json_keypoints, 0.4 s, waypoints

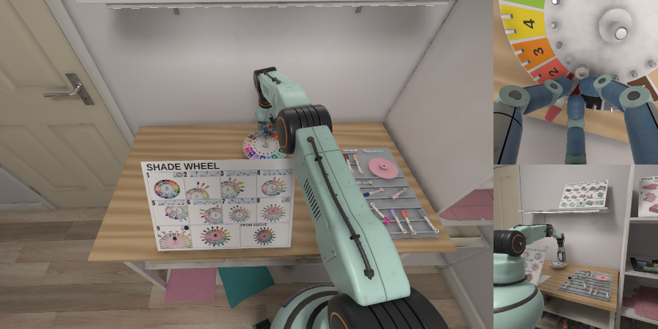R 695 -134 62, 0 -10 -99, 53 84 -8, 9, tips 0 -13 147, 11 6 146, -11 6 147. Base. Camera 41 185 741, 59 -20 -78, -33 -95 0
{"arm": {"points": [694.4, -121.9, 181.7, 687.1, -146.4, 63.5, 702.8, -121.5, 61.1], "thumb": [0.0, -13.2, 146.8], "index": [11.1, 6.2, 146.3], "middle": [-10.6, 6.2, 146.6]}, "base": [0.0, 0.0, 0.000]}

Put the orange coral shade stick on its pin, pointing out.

{"arm": {"points": [693.1, -122.5, 190.9, 685.3, -148.0, 72.8, 702.2, -121.1, 70.1], "thumb": [0.0, -14.0, 147.1], "index": [12.5, 6.8, 146.8], "middle": [-11.8, 6.8, 147.0]}, "base": [-0.1, -0.2, 0.000]}
